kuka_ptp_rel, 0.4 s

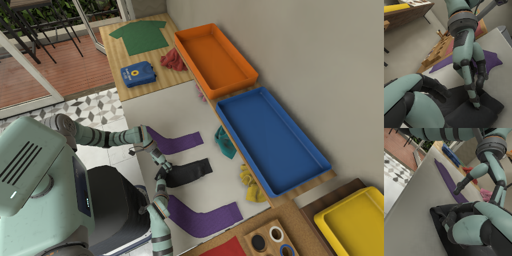R joints 41 51 -55 131 59 -59 28, 359 -41 795, 6 17 -98, 38 91 18, 0, tips 28 65 79, 24 92 102, 5 34 54. L joints 22 16 -19 128 76 -101 21, 392 36 835, 0 -24 -97, -52 83 -21, 57, tips 13 -5 105, 18 -74 105, 3 -74 105. Torso joints 194. Base. Camera 403 -276 1696, 21 46 -86, 91 -40 1

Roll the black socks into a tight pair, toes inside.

R: PTP_REL {A1 0.05, A2 -0.01, A3 -0.01, A4 -0.10, A5 0.07, A6 0.06, A7 -0.08}
L: PTP_REL {A1 -7.49, A2 -1.13, A3 1.45, A4 1.49, A5 -4.96, A6 9.28, A7 -12.78}
L: GRIP(48.0)
L: SET_thumb({thumb_x -0.5, thumb_y -2.4, thumb_z 0.0})
L: SET_index({index_x 0.0, index_y 3.5, index_z 0.0})
L: SET_middle({middle_x 0.0, middle_y 2.4, middle_z 0.0})
